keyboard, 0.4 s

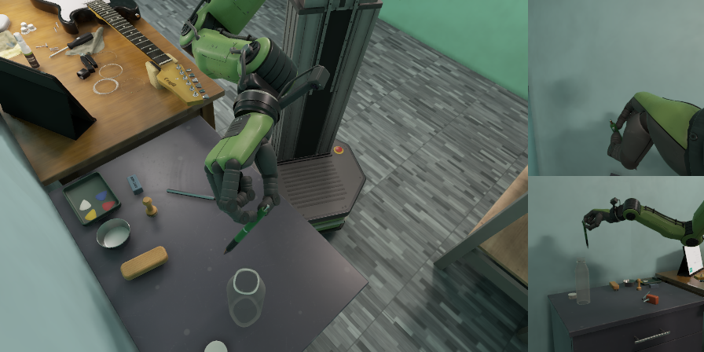R 14 363 187, 26 63 -73, -67 -43 -61, 1, tips 18 36 106, 18 59 108, 6 44 67, -10 41 60. Camera 710, 5 82 58, 100 -6 0

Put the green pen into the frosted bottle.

> a8 r2 s20 i3 e11 l14 x1
